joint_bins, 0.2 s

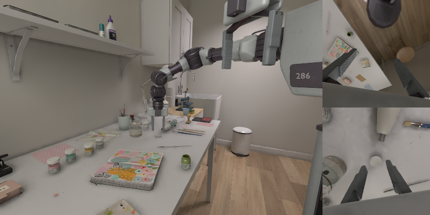R joints 92 71 -124 71 -59 11 21, 409 -591 42, 0 1 -100, -95 31 0, 50. L joints 154 -2 -127 114 -28 45 -150, 376 -30 377, 0 0 -100, 0 100 0, 104. Torso joints 713. Camera 663 256 339, -30 -94 -18, -95 31 0

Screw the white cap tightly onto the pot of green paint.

122 126 128 124 133 130 128 123 128 128 128 128 128 128 128 255 128
